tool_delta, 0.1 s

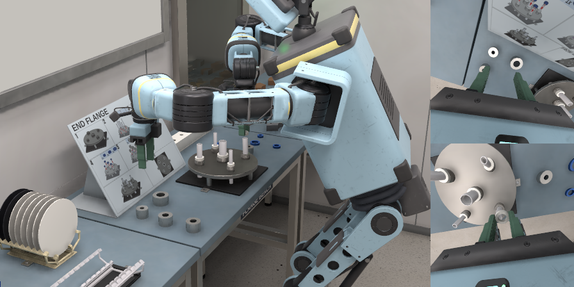R 91 762 2006, 1 100 0, 42 0 91, 28. L -201 743 1719, 0 100 0, 27 0 96, 53. Base. Camera 908, 0 37 93, 100 1 0

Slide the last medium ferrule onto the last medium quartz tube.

R492490503500500500495 L500500500 B500500500
